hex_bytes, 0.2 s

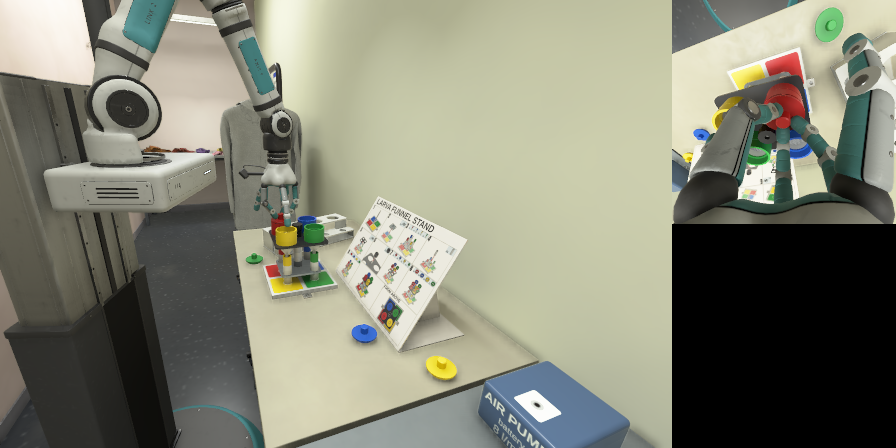R -160 270 882, 0 100 0, 77 0 64, 17, tips 0 -16 147, 93 -30 143, 10 13 147, -11 14 147, -94 -31 143. Base. Camera 473, 1 32 95, 100 -2 0

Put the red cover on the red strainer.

7DE80375F8047F87FADEB8007F480180080080080B80D8017FE811802800800800800800800
